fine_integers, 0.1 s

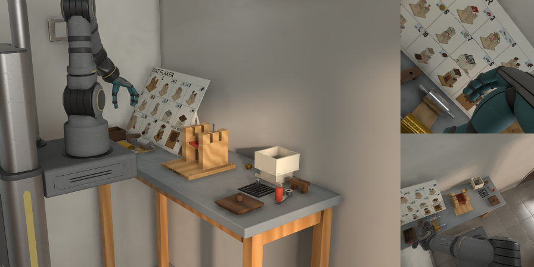R 313 263 187, 0 0 -100, 100 2 0, 52, tips 13 7 104, 17 72 105, 3 72 105. Base. Camera -492 -1412 610, 54 79 -28, 83 -56 -1
31345,26307,18717,-21981,-22438,-70,5199,1259,734,10445,1741,7175,10518,331,7212,10493,0,0,0

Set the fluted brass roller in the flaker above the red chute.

31349,26343,18181,-21985,-22442,-69,5213,1253,673,10443,1738,7147,10517,327,7247,10482,0,0,0
